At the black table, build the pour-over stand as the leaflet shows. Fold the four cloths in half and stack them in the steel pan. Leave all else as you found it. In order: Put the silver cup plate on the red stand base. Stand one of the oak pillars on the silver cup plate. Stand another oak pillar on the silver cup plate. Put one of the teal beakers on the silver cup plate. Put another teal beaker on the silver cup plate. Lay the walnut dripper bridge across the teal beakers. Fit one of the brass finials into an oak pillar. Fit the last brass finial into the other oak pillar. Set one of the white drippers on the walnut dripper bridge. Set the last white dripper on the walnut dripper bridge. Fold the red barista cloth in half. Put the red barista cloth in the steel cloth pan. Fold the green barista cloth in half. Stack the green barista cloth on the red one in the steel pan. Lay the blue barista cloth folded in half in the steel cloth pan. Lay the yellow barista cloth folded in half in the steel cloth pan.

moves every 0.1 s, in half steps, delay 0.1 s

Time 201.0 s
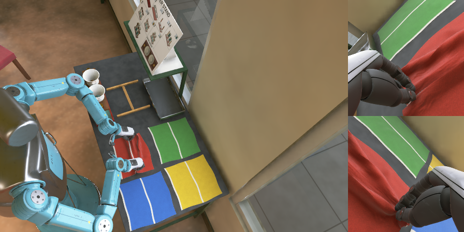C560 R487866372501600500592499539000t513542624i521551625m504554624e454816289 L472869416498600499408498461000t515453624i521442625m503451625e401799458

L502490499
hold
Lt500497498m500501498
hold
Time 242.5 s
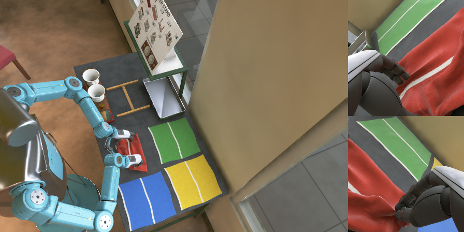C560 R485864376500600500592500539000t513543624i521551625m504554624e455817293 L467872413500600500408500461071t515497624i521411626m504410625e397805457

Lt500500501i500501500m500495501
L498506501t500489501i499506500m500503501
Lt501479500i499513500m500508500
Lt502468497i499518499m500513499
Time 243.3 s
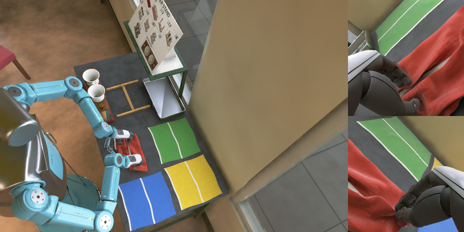C560 R485864376500600500592500539000t513543624i521551625m504554624e455817293 L467872413500600500408500461031t517469622i521427625m504419624e397805458

Lt499504501i500503500m500506500
Lt499502500i500502500m500505500
Lt500501500m500504500
Lt500501500
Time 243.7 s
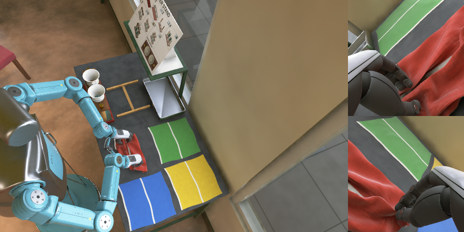C560 R485864376500600500592500539000t513543624i521551625m504554624e455817293 L466872413500600500408500461027t516472623i521431625m504427625e397805457

Lt500503501i501500500m500501500
Lt500506501i501497500m500499500
Lt499508501i500494501m500497501
L497506499t499508501i500494501
Lt500508501i500494501
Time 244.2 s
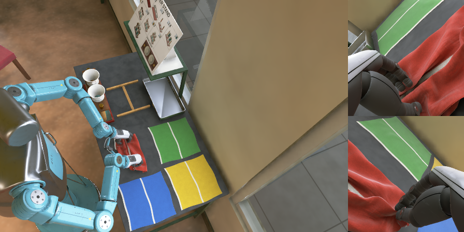C560 R485864376500600500592500539000t513543624i521551625m504554624e455817293 L466872413500600500408500461034t515477624i521429625m504427625e397805458

Lm500498501
Lt500505501i500494501m500497501
Lt500505501
Lt500505500
Lt500499500i501500500m500501501
L498506501t500495500i500505500m500504500
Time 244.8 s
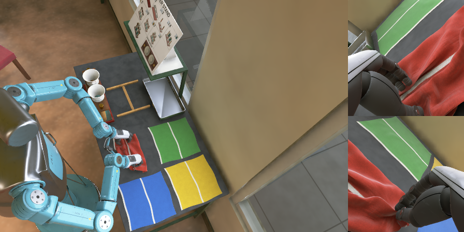C560 R485864376500600500592500539000t513543624i521551625m504554624e455817293 L466872413500600500408500461041t515482625i521427626m504426625e397805458

Lm500505500
Lt500494500i500506500m500505500
Lt500494500i500507500m500505500
Lt500494500m500505500
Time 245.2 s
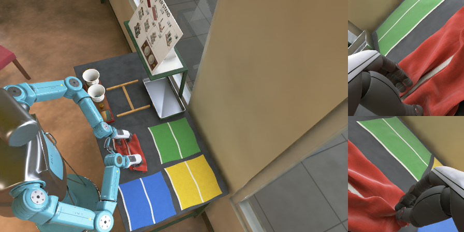C560 R485864376500600500592500539000t513543624i521551625m504554624e455817293 L466872413500600500408500461033t515478625i521429626m504430625e397805458

Lt500494500i500503500m500506500
L496508499t500494500i500502499m500506500
Lt500494500m500506500
Lt500493499m500502499
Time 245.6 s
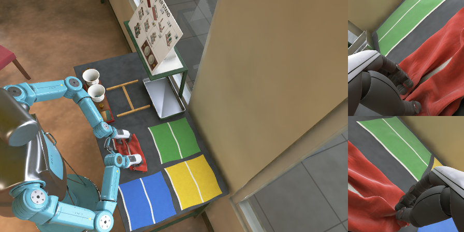C560 R485864376500600500592500539000t513543624i521551625m504554624e455817293 L467872413500600500408500461024t515472625i521432626m504434626e397805458

Lt500493499
Lt500494499
Lt500496500m500501500
Lt500497500
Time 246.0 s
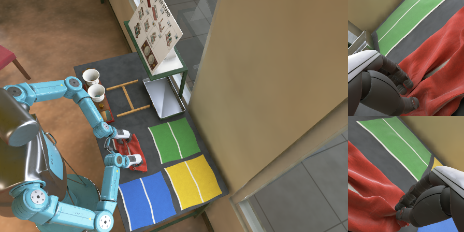C560 R485864376500600500592500539000t513543624i521551625m504554624e455817293 L467872413500600500408500461016t515464624i521432625m504434625e397805458

L496508499t500497500
Lt500496500m500501500
hold
Lt500496500
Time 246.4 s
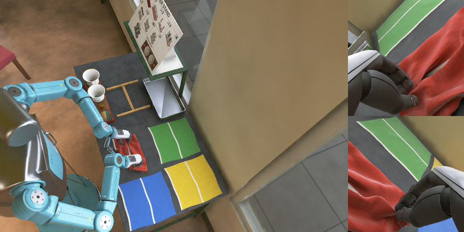C560 R485864376500600500592500539000t513543624i521551625m504554624e455817293 L467872413500600500408500461013t515461624i521432625m504434625e397805458

Lt500495500
Lt500495500
hold
Lt500496500m500501500
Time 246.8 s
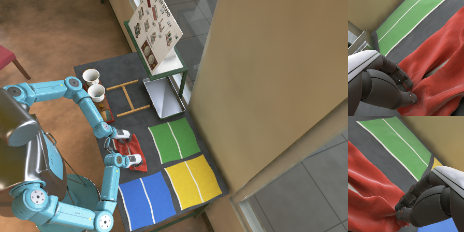C560 R485864376500600500592500539000t513543624i521551625m504554624e455817293 L466872413500600500408500461010t515458625i521432625m504434625e397805458

Lt501490496i500507499m500504499
Lt502478491i499516496m500510497
Lt504470485i499521493m501513495
L496506499t503476488m501512496
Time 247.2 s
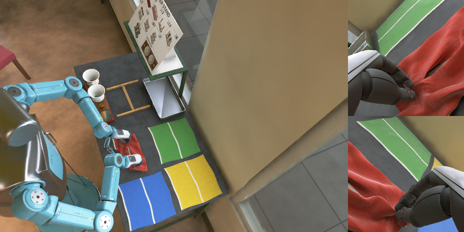C560 R485864376500600500592500539000t513543624i521551625m504554624e455817293 L467872413500600500408500461000t515450623i521435625m504435625e397805457

hold
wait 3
L497504499
L497502499
L500496500
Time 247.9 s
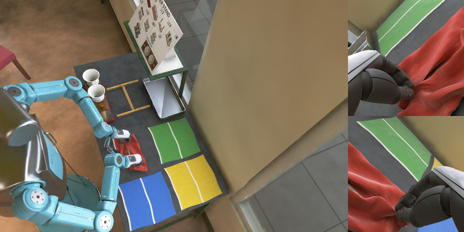C560 R485864376500600500592500539000t513543624i521551625m504554624e455817293 L467872413500600500408500461000t515449623i521436625m504437625e397805458

L503492501
L503488503t504476488i499519493m500510496
L505484503
L505484503
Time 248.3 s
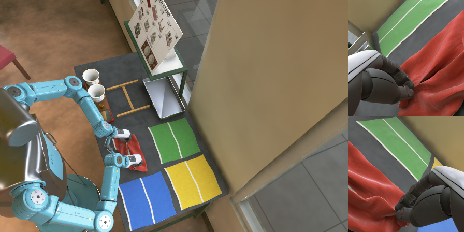C560 R485864376500600500592500539000t513543624i521551625m504554624e455817293 L467870414499600500408499461000t514449623i522437625m504438625e397805458

L506484504
L504484505
L504484505
L503486503
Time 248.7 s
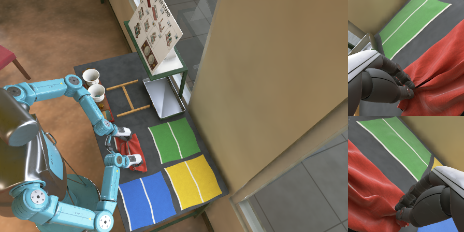C560 R485864376500600500592500539000t513543624i521551625m504554624e455817293 L468867414499600500408499461000t514448623i522438625m504438625e397803459

L503488503
L501492502
L501494502
hold
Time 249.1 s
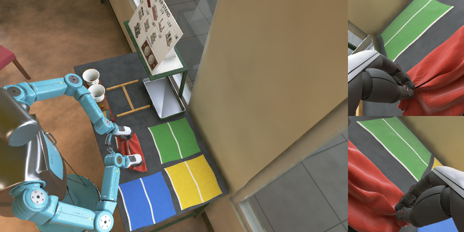C560 R485864376500600500592500539000t513543624i521551625m504554624e455817293 L468864415499600500408499461000t514448623i522438625m504438625e397802460

hold
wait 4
R502494499 L500494500
R502486499502500499500 L500486500501500497500
R503480497501500497500 L500480500
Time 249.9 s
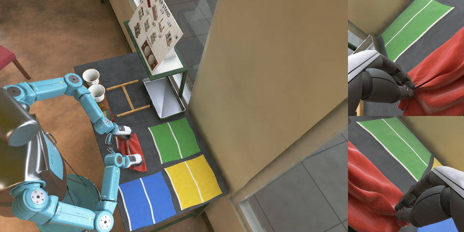C560 R485863376500600500592500539000t513543624i521551625m504554624e455817293 L468863415499600500408499461000t514448623i522438625m504438625e397802460

R505476496501500496500 L499476498503500497500
R505472496503500495500 L499472498503500495500
R505472496503500495500 L500472500503500495500e502484508
R505470496503500495500 L498472501503500495500
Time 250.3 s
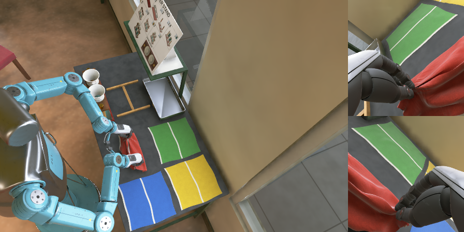C560 R486858375504600502592496539000t513543624i521551625m504554624e456815291 L468857415503600502408504461000t514448623i522438625m504438625e398799461

R507470496502500493500 L498470501503500495500
R507470496502500493500 L499470498502500493500
R505472496502500493500 L502470499502500493500
R505470496504500492500 L502472499504500492500
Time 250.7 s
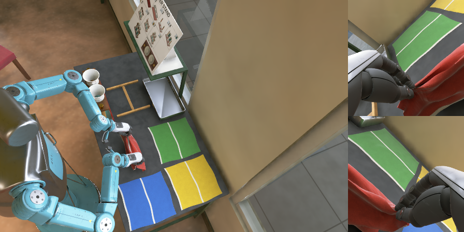C560 R488852375508600503592491539000t513543624i521551625m504554624e457814290 L468852415507600503408508461000t514448623i522438625m504438625e398797462

R505472496504500492500 L503472501505500490500
R506472498503500491500e508490491 L504472501505500490500
R506474500505500490500e506490494 L504474501503500491500
R506474500505500490500 L504478501503500491500
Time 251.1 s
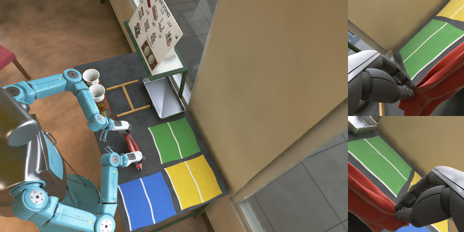C560 R489846374514599506591484539000t513542624i521551625m504554624e458812289 L469846415514599506409515462000t514448623i522438625m504438625e398796463

R504478499505500490500 L503480501505500490500
R504480499503500491500 L503482501505500490500
R504484499503500491500 L503484501504498492500
R503488501 L503488501503498495500
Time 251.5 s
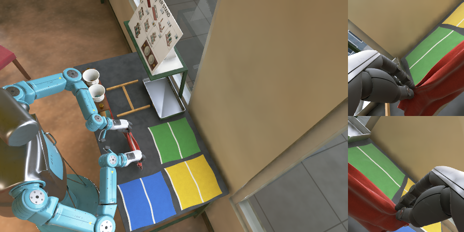C560 R490841374521597509590477538000t513542624i521551625m504554624e458811287 L470842415521597509410523462000t514448623i522438625m504438625e398795463

R502492499501500496500 L502492499
R502494499501500497500 L502496499501502497500
R500498500 Le501492504
L501500502500500500500
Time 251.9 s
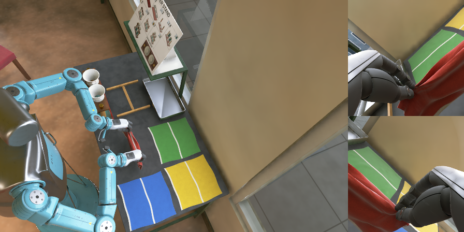C560 R491840374524597510589474538000t513542624i521551625m504554624e458811287 L471840415523597510411525463000t514448623i522438625m504438625e398795463

hold
hold
hold
hold
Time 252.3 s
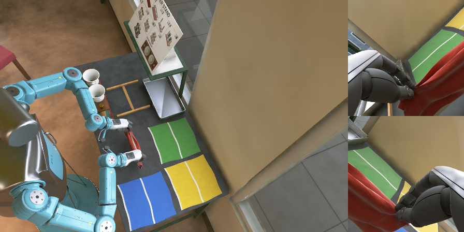C560 R491840374524597510589474538000t513542624i521551625m504554624e458811287 L471840416523597510411525462000t514448623i522438625m504438625e398794464

hold
B501503500
B505510500
B510519500
B516529500
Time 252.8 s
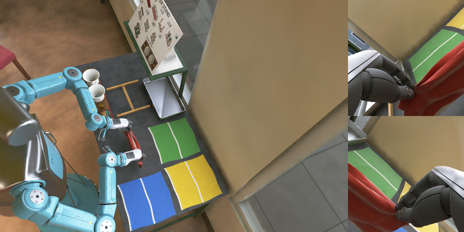C560 R490840376524597511589474538000t513542624i521551625m504554624e458811289 L471840417523597510411525462000t514448623i522438625m504438625e398794465

B520537499
B524544499
B527550499
B529555499
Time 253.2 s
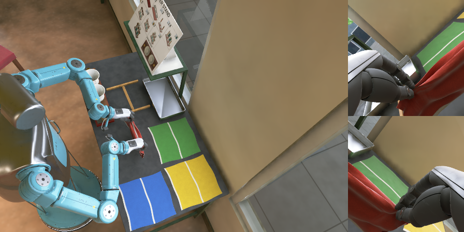C560 R492840393524597510589474538000t513542624i521551625m504554624e459811306 L473840434523597510411525462000t514448623i522438625m504438625e400794483

B530558499
B531559499
B531558499
B530555499
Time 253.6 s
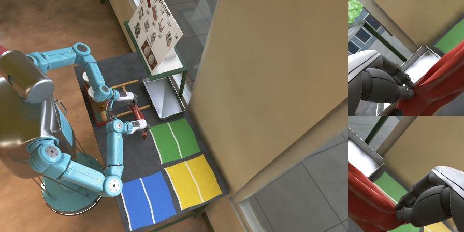C560 R494840421524597510589474537000t513542624i521551625m504554624e462811334 L475840462523597510411525463000t514448623i522438625m504438625e403794511

L499500498 B528551499
B525547500
B521540500
B517532499
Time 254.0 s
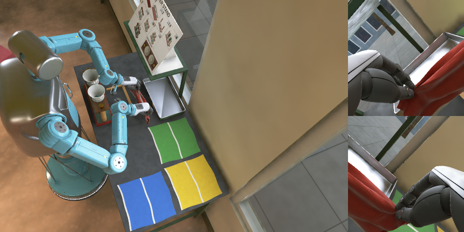C560 R497840447524597510589474537000t513542624i521551625m504554624e464811360 L478840488523597510411525463000t514448623i522438625m504438625e405794537

B512524499
B507515500
hold
hold
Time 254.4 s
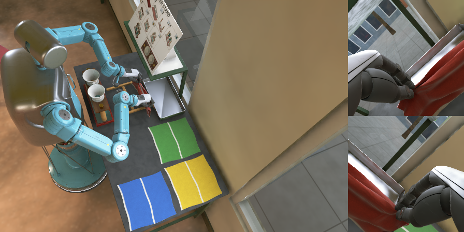C560 R498840459524597510589474537000t513542624i521551625m504554624e465811372 L479840501523597510410525463000t514448623i522438625m504438625e406794549

hold
hold
hold
hold
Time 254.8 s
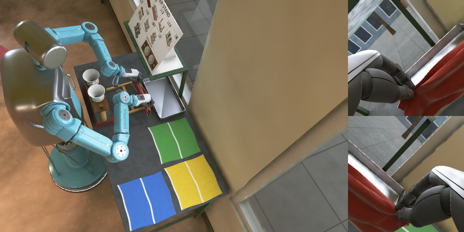C560 R498840459524597510589474537000t513542624i521551625m504554624e465811372 L478840500523597510410525463000t514448623i522438625m504438625e406794549

hold
hold
hold
hold
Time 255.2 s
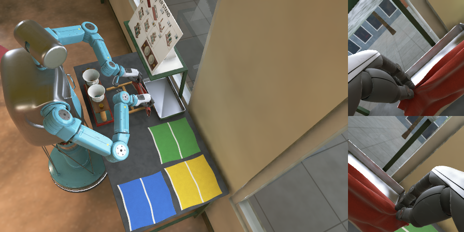C560 R498840459524597510589474537000t513542624i521551625m504554624e465811372 L478840500523597510411525463000t514448623i522438625m504438625e406794549

hold
hold
hold
hold
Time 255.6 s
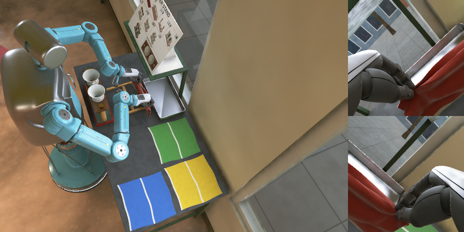C560 R498840459524597510589474537000t513542624i521551625m504554624e465811372 L478840500523597510411525463000t514448623i522438625m504438625e406794549

hold
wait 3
R505504503 L505504503501500497500
R513508506501500497500 L511508507
R518510511503500495500 L518510511501500496500
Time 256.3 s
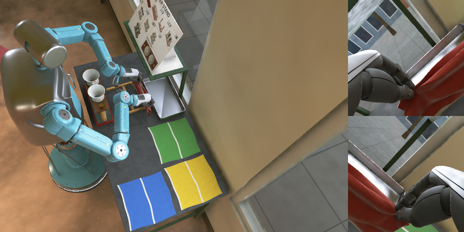C560 R499840460524597510589474537000t513542624i521551625m504554624e465811372 L479841501524597510411526463000t514448623i522438625m504438625e406794549

R521512512502500493500 L521512514502500493500
R525514513502500493500 L524514515504500492500
R526516517504500492500 L526516515504498492500
R528516516504500492500 L528518514504498492500
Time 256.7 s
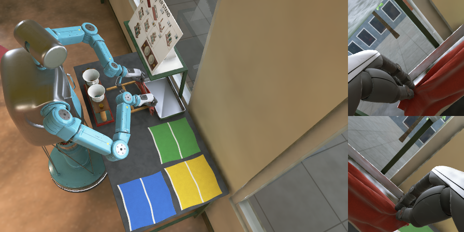C560 R503843462528595512588469537000t513542624i521551625m504554624e464812374 L484843504528595512412530464000t514448623i522438625m504438625e406796549

R528516516502498493500 L528518516502500493500
R528516514503498495500 L526518517502500493500
R528516514503500495500 L526516515502500493500e504502494
R528518514503500495500 L528518514503500495500
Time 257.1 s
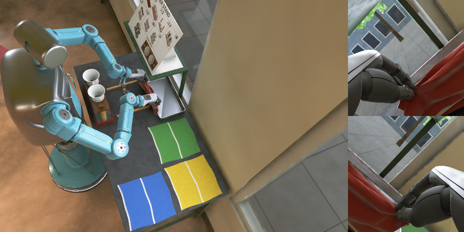C560 R509846466532594514586465537000t513542624i521551625m504554624e464813376 L490847507532594514414535463000t514448623i522438625m504438625e406798547

R528518514503500495500 L528518514503500495500
R528520514 L528520514
R527520512501500497500 L527520512501500497500i498517494
R529520512501500497500e505498515 L527520512
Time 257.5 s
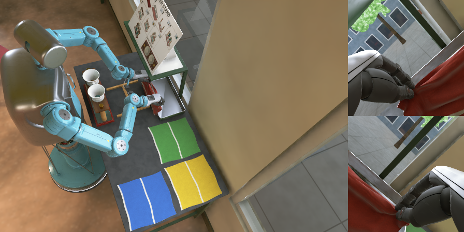C560 R515850469535593515585463536000t513542624i521551625m504554624e464814380 L496851510535592515415538464000t514448623i522438625m504438625e407799545

R527520512501500497500e505496515 L527520512499500498500
R527520512501500497500 L527520512
R526520510 L527520512501500497500m501510496
R526520510 L527520512501500497500
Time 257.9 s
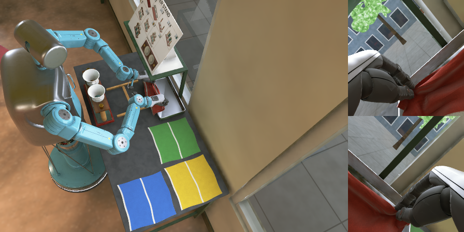C560 R521855471536592515585461536000t513542624i521551625m504554624e464814383 L502855512536592515415539464000t514449623i522438625m504439625e409800543

R529520512 L527520512i498517493
R529520512 L527520512
R527520512 L526522510e515500481
R526522510 L526522510
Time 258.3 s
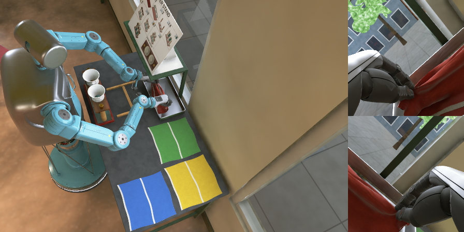C560 R527859473536592515585461536000t513542624i521551625m504554624e464814388 L508859515536592515415540464000t514449623i521438625m504439625e411802539

R526522510 L527520512499500503500
R527522512499500503500 L527522512
R527520512499500504500 L527522512499500503500
R527520512499500504500 L526524510499500503500
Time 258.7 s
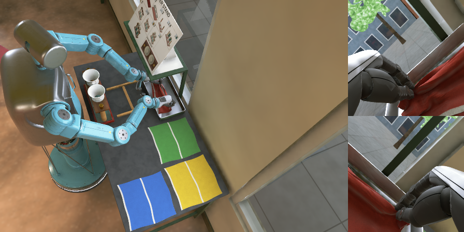C560 R533864476535592515585462536000t513542624i521551625m504554624e464814394 L513864517535592515415538464000t514449623i521438625m504439625e414802534

R526522510499500503500 L525522511499500504500
R524520509497500503500 L522520510499500504500
R520516508 L520516508499500503500
R514512506499500503500 L514512506499500503500
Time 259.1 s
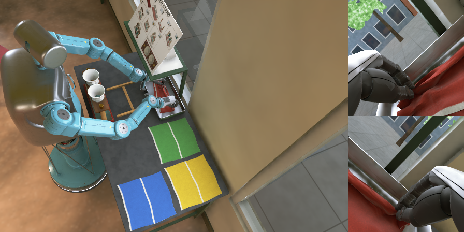C560 R538868478532594514586465537000t513542624i521551625m504554624e464812402 L518869519532594514414535464000t514449623i521438625m504439625e418803527

R512508505 L510508505
L506504504
hold
hold
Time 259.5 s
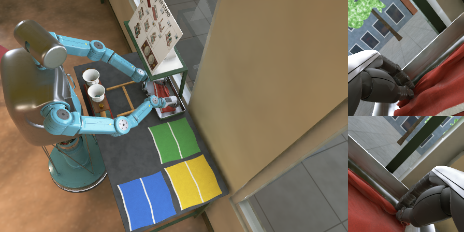C560 R540869479532594513586466537000t513542624i521551625m504554624e464810406 L520870520532594514413534464000t514449623i521438625m504439625e419803523

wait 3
Rt505528486i498482491m501494497 Lt504480490i499516494m500508497
Rt504512494i499494496m500501499 L500502500t503496497i499508497m500503498
Rt502493499i500510500m500509501 Lt501516501i499500500m500498500
Rt502486500i500514500m500511501 Lt501521501i499496500m500496500
Rt503483501i500514500m500510501 L500500500t501523501i500495501m500495501
Rt501489501i500508500m500505500 Lt500513501i500495501m500497501
